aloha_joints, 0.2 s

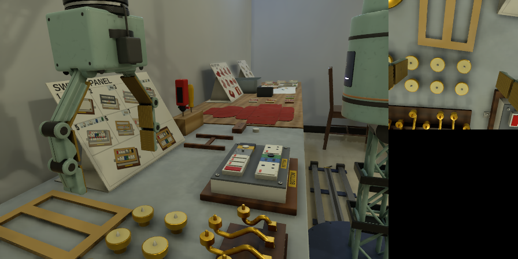R joints -54 65 78 0 37 57, 570 751 133, 0 0 -100, -5 -100 0, 168. Torso joints 345. Base. Camera 286 1078 304, 38 -89 -26, -92 -38 -5
[-0.949, 1.142, 1.361, -0.004, 0.640, 1.003, 0.95, 0.345, 0.000, 0.000, 0.000]

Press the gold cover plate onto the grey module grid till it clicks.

[-0.949, 1.142, 1.363, -0.001, 0.637, 1.001, 0.95, 0.345, 0.000, 0.000, 0.000]
